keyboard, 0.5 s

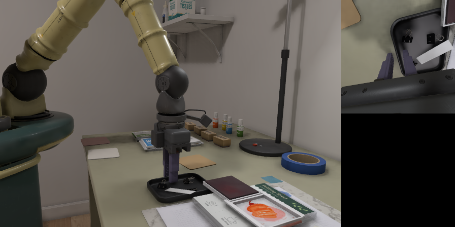R 2 267 625, -1 100 0, 41 0 -91, 22. Camera 285, 0 18 98, 100 -1 0

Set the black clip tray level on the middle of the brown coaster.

> e1 x22
